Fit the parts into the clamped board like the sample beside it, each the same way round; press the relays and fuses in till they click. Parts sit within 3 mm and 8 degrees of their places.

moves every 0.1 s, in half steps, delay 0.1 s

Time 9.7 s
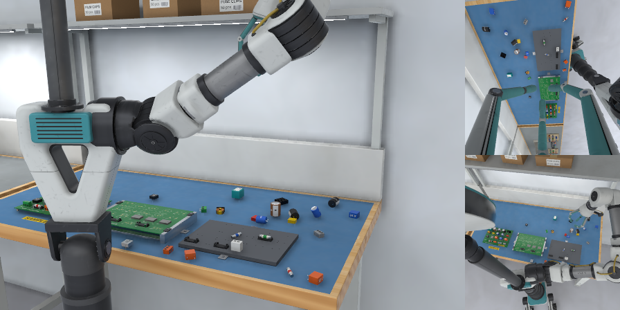C514 R515522576472594517418485444030t500479699i518511700m481510699e531493485

R501552527540428513500e559604514
R490554535545424512500e556608522
R479554541549420510500e552610534
R466552549554418510500e549612546
R454548556558414508500e544612555
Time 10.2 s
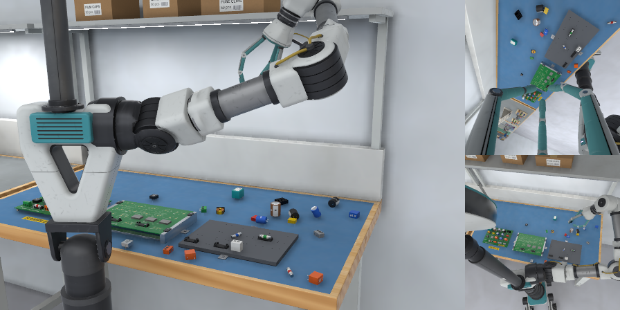C514 R513533583451584524461503408030t500479699i518511700m481510699e543514488

R441542561563412507500e538606568
R428536565567410505500e532604580
R414530567571410503500e524594592
R404526572575410501500e515584601
R393524577578410500500e507574609
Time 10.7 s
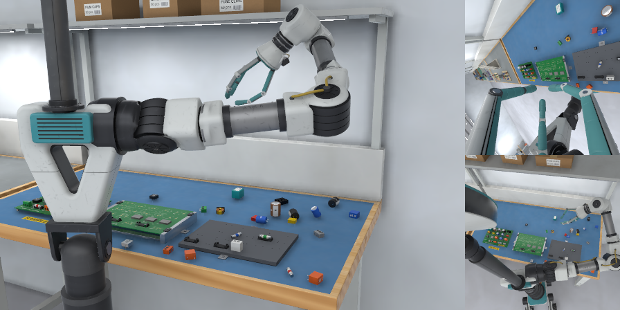C514 R499541597432570522521547414030t500479699i518511700m481510699e551537504

R385528581578410500500e497564620
R380532585574412498500e486556629
R379542591568416496500e476542637
R378552595562422494500e464538643
R378562598556428493500e454534641
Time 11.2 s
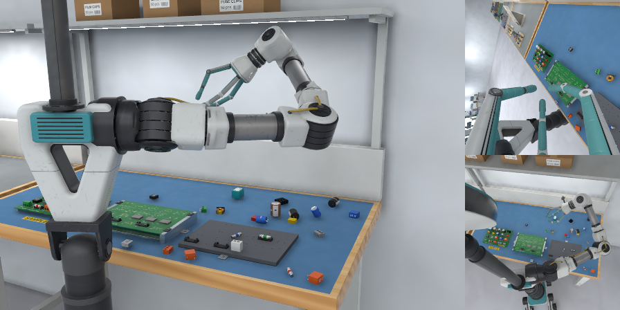C514 R474548614422562509559577476030t500479699i518511700m481510699e550551532

R376570594553432490500e443528638
R373576592550434488500e434520634
R368578586549434485500e426512628
R363578578547434484500e417500627
R362576570546434483500e411492618
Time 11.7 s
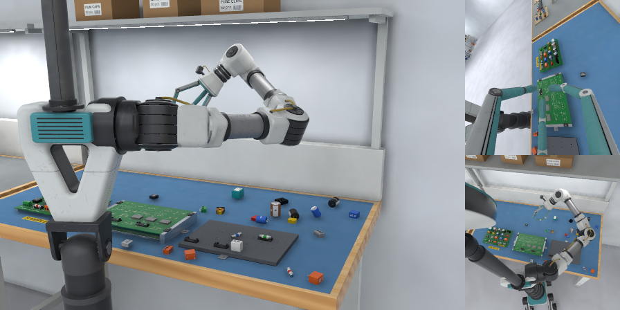C514 R448564633426567493561571536030t500479699i518511700m481510699e537556563

R361574560545434480500e405488609
R363572551544434479500e398486602
R367570541542434478500e395482592
R374568534541434480500e393478584
R380564529539434479500e395474571
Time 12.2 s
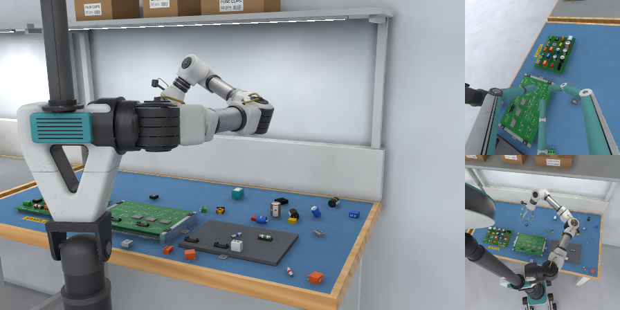C514 R421581645442580483539545580030t500479699i518511700m481510699e515554588

R389560523538436477500e396472562
R397554519536438476500e392470557
R405550514533440477500e396470547
R413546513530442477500e399470540
R422542511528444478500e405470532
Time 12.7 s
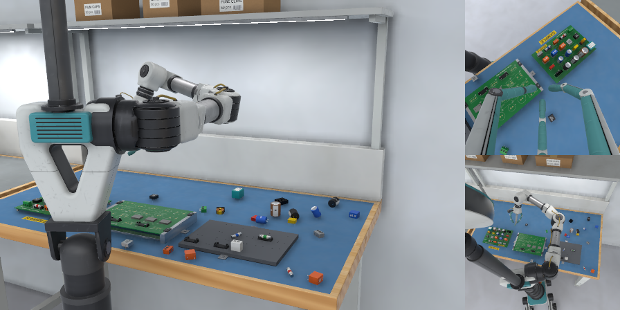C514 R400595650465592483502518598030t500479699i518511700m481510699e492547602

R430538510526446477500e411472523
R440532509525450478500e415472521
R445526508522454479500e422474514
R454522507518460481500
R458518508517464483500
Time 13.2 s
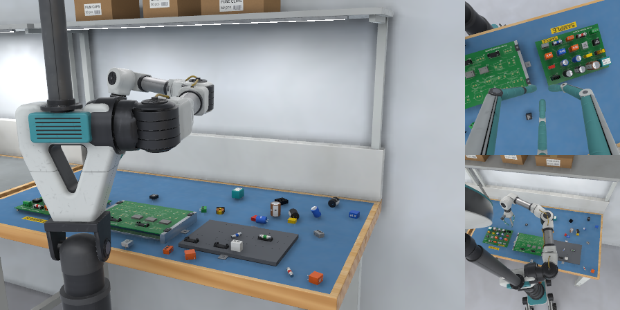C514 R388603653485598491466504594030t500479699i518511700m481510699e472541607

R465514505514468483500
R471512504513472485500
R476508503511476488500
R481506504508482491500
R486502503506486492500
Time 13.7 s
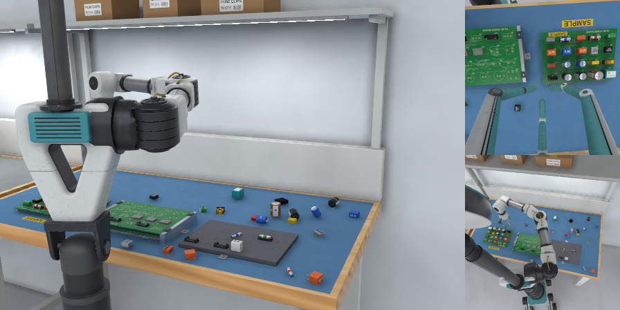C514 R382606654497600498447500585030t500479699i518511700m481510699e460538608

R492502502
hold
hold
hold
R507472490500506500500t500505500i496497500m504498500
R519450479500516500500t500510497i487492496m512493496e531470494
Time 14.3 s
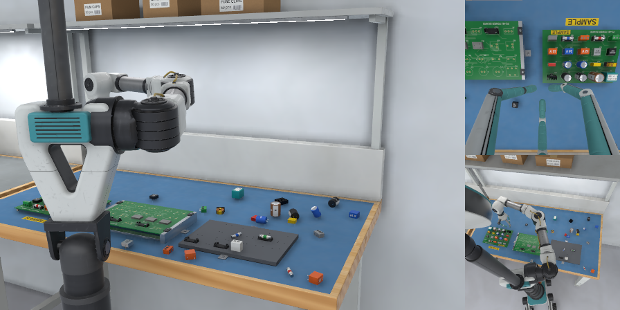C514 R381607655500600500443500582030t500479699i518511700m481510699e457537608

R545452460500534500500t500501500i498499500m501499500e565466491
R569472443500550500500t500504499i494497498m505497498e591478488
R586492433500562500500t500515495i482490492m517490493
R591504429500568500500t500501500i497498500m503499500
R591512429500570500500t500493503i509505504m493505504
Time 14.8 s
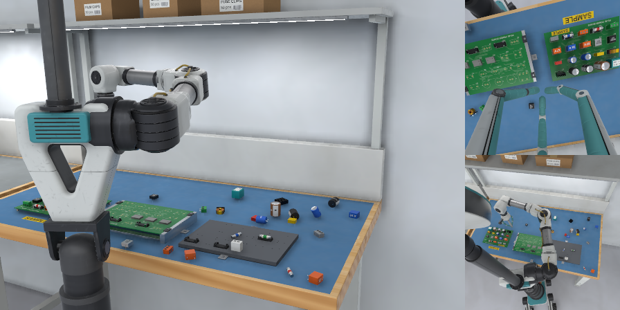C514 R392601647500600500466500594003t500490697i506503696m493504696e471532606

R589518428498570499500i510506504
R588522429498568499500t500497501
R588524429498568499500
R589524431498568499500m499500500
R589524431497570501500
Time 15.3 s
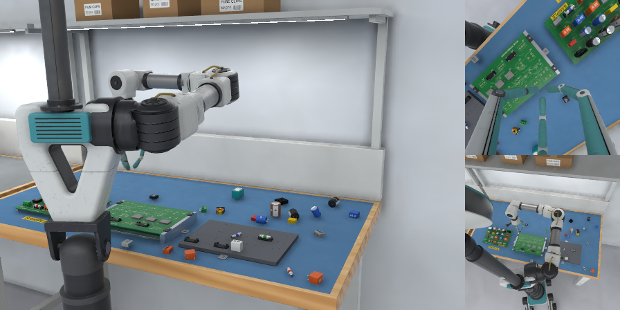C514 R411604633500600501515499599019t500484699i514508700m486508700e494533600

R590524433497570501500
R590526433498570499500e595510440
R590526433498568499500e593506433
R590524433500568500500
R590522433500568500500
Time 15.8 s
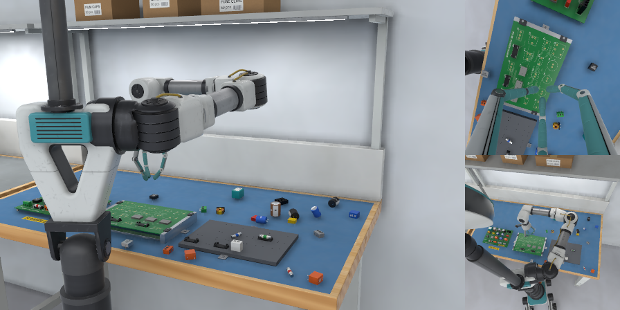C514 R431610619500600500561500579020t500484699i514508700m486508700e514535588

R591524432498570499500
R590524433498570499500
R592524435498568499500
R592524435500568500500
R592524435498568499500
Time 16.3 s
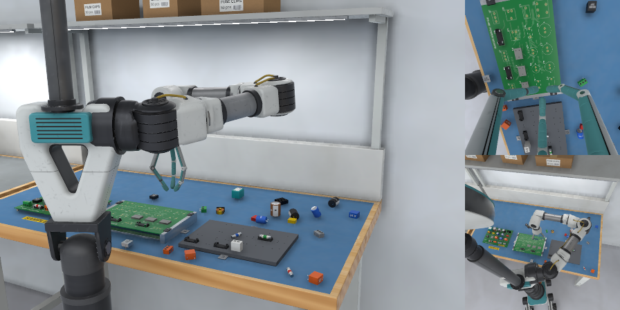C514 R451616606500600501592500540020t500484699i514508700m486508700e532538570

R593526436498568499500
R593524436498568499500
R593524436500568500500
R593524436500568500500
R593524436498568499500
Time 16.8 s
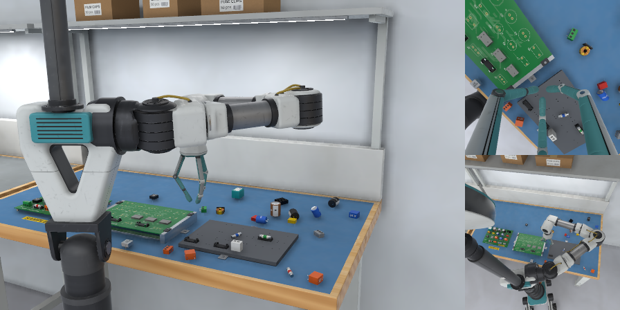C514 R471621592499600500600501491020t500484699i514508700m486508700e546543545

R595524437498566499500
R592522437499566497500
R588522439501562498500
R578520447501554498500
R564518457500546500500
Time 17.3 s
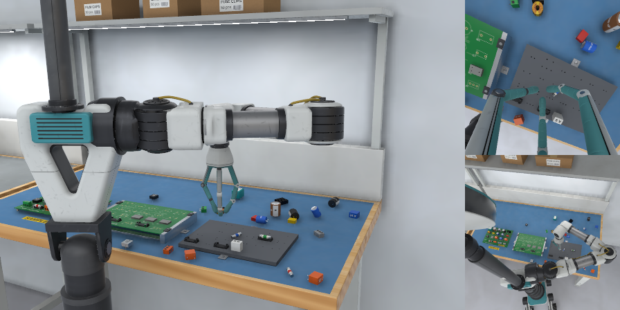C514 R491627580500600501583501445020t500484699i514508700m486508700e552547515

R547522467498534499500
R532524478498524499500
R516518487
Re496508478
hold
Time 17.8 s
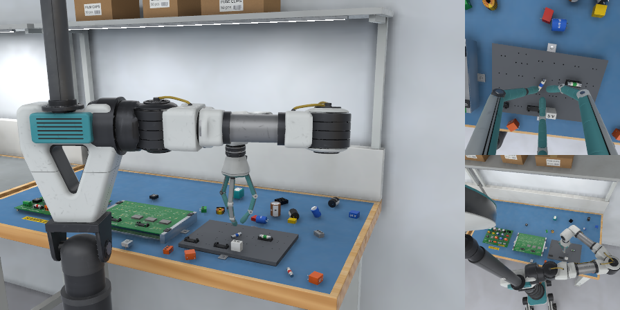C514 R502632573500600500568500426020t500484699i514508700m486508700e551548500

hold
hold
hold
hold
R497512501500498500500
R498524503500496500500
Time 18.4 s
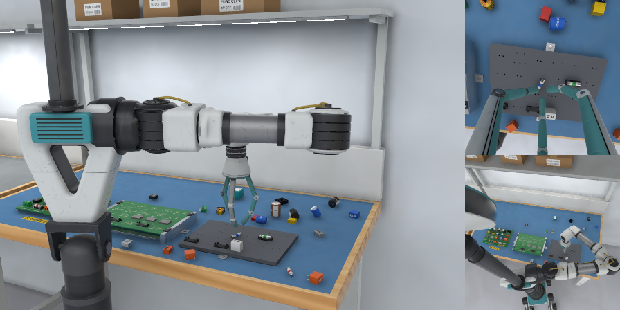C514 R502632573500600500567500426020t500484699i514508700m486508700e551548500

R499532504
R499530504498496499500
R498526503
R497520501
R497516498
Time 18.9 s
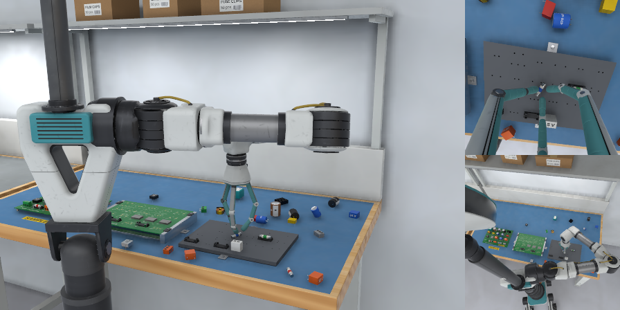C514 R502639574500600499569499428020t500484699i514508700m486508700e551548502

R497512498
hold
hold
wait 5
Rt500504500i495497500m505497500
hold
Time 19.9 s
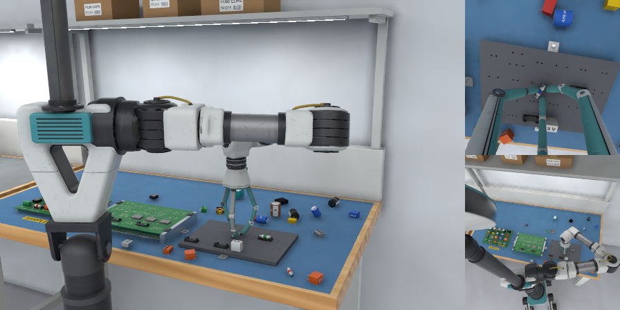C514 R502641574500600499569499428020t500484699i514508700m486508700e551548503

Rt500504500i495497500m505497500
Rt500501500i498499499m502499499
Rt500505498i493496497m507496497
Rt500502500i499500500m501499500
Rt500501500i498499500m502499500
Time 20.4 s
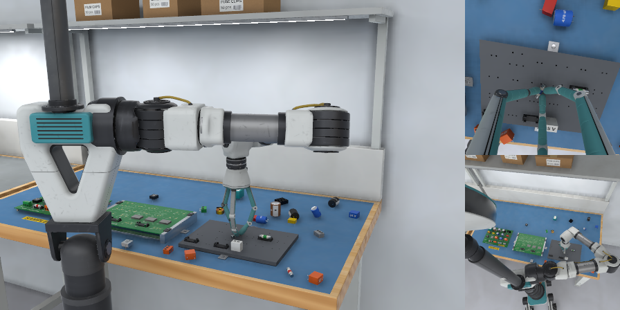C514 R502641574500600499569499428006t500489699i507504698m493504699e551548503

Rt500504499i494497498m506497498
Rt500507497i491495496m510495496
Rt500500501i502501501m498502501
Rt500498502
hold
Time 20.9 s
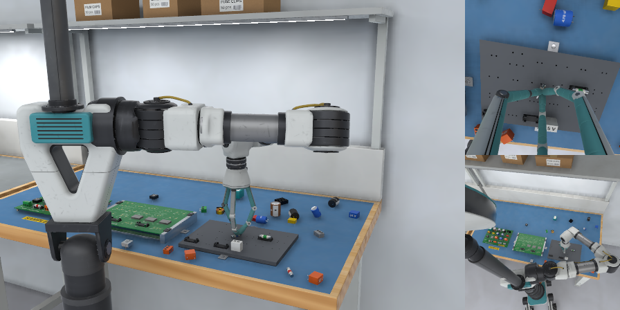C514 R502641574500600499569499428000t500493698i505503698m495503698e551548503

R498500499
Ri501501500m499500500
hold
hold
hold
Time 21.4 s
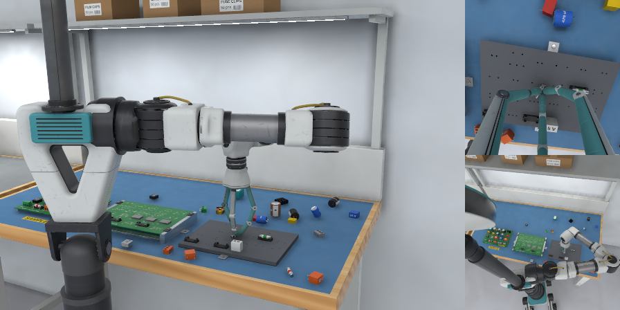C514 R502641574500600499569500428005t500491700i508504699m492505699e551548503

hold
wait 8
R497480498t500494500i505503500m495503500
R497460498t500487500i509505500m491505500
R497448498
R497452498t500496500
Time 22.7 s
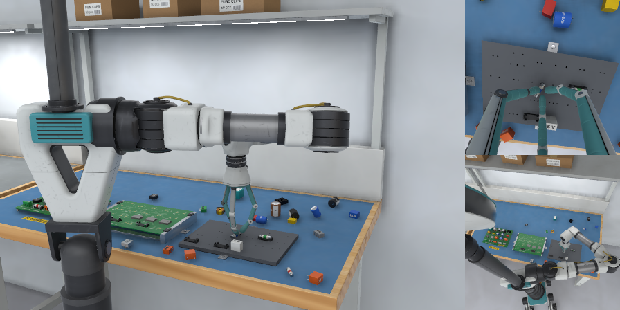C514 R502638574500600499569499428017t500484700i512507699m488507699e551548503

R498468499
R498482499t500502500
hold
R497496498
hold
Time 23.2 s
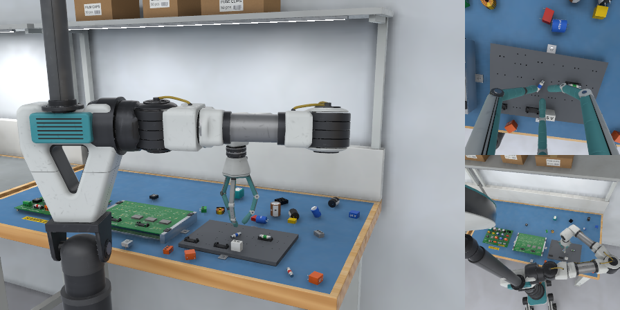C514 R502632574500600499569500428026t500481700i517510699m483510699e551548502

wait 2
R497516498502502501500
R494532498502506501500
R492542497502508501500
R492540497501508498500
R495534497
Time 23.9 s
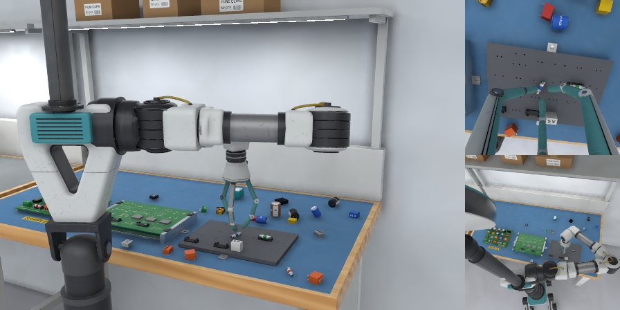C514 R502636574500600500567500426026t500481700i517510699m483510699e551548502

R497526498
R497518498
R497514498
hold
hold
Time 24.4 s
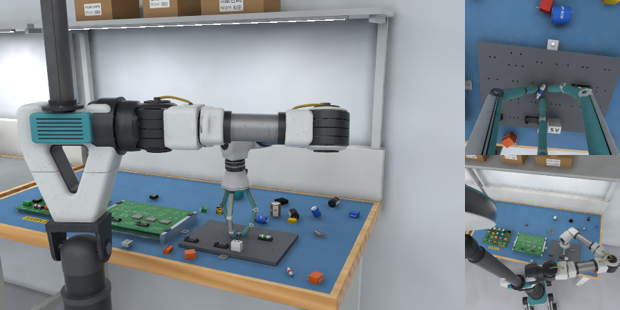C514 R501643573500600500566500425026t500481700i517510699m483510699e551548504

R498502499
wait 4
R498500499t500505500i496497500m504497500
R498498499t500510500i491495500m509495500
Rt500504499i496498499m504497499
Rt500507498i491495497m509495497
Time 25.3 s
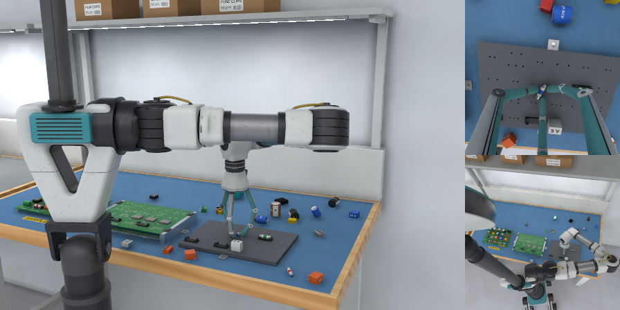C514 R501643574500600500566500425017t500486699i513507699m487508699e551548504

Rt500507497i492495496m508495496
Rt500508498i492495497m508495497
Ri494495498
hold
R497494498
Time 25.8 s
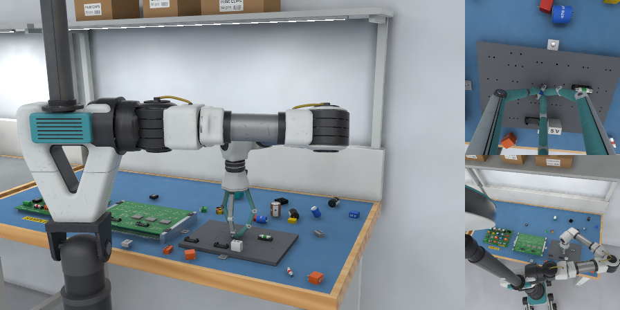C514 R501643574500600500566500425007t500488699i506506697m494506697e551548504

R497486498
R497476498e497504483
R498468499e496504481
R498472499t500508497m504495498e496506481
Re499502487
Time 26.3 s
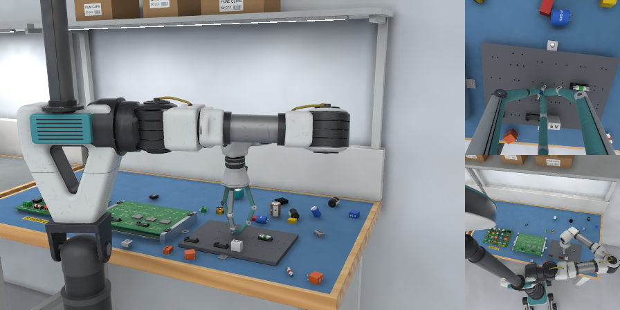C514 R502639574500600500566500425006t500488699i505506697m494505697e551549503

R497490498
R497496498
hold
hold
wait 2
R469492506500514500500
